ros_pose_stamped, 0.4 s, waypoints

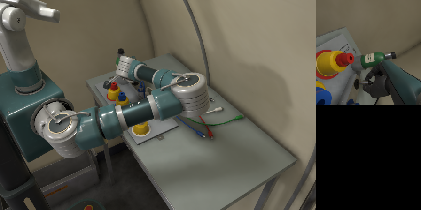R 488 101 74, 53 4 -85, 20 97 16, 0, tips 15 37 125, 18 60 127, 6 45 63, -10 43 57, -20 38 54. Base. Camera -93 -688 794, 50 55 -67, 74 -67 0
pose: {position: {x: 0.4876, y: 0.1012, z: 0.0737}, orientation: {x: 0.118, y: 0.955, z: 0.053, w: 0.269}}
gripper: {position: 0.0005}
thumb: {thumb_x: 0.0150, thumb_y: 0.0369, thumb_z: 0.1248}
index: {index_x: 0.0175, index_y: 0.0600, index_z: 0.1268}
middle: {middle_x: 0.0065, middle_y: 0.0448, middle_z: 0.0627}
ring: {ring_x: -0.0099, ring_y: 0.0431, ring_z: 0.0567}
little: {little_x: -0.0201, little_y: 0.0382, little_z: 0.0539}
base: {forward: 0.0000, left: 0.0000, turn_left: 0.000}

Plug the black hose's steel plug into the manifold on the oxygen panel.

pose: {position: {x: 0.4876, y: 0.0954, z: 0.0671}, orientation: {x: 0.122, y: 0.963, z: 0.056, w: 0.235}}
gripper: {position: 0.0000}
thumb: {thumb_x: 0.0170, thumb_y: 0.0532, thumb_z: 0.1191}
index: {index_x: 0.0191, index_y: 0.0415, index_z: 0.1202}
ring: {ring_x: -0.0102, ring_y: 0.0424, ring_z: 0.0561}
little: {little_x: -0.0194, little_y: 0.0382, little_z: 0.0542}
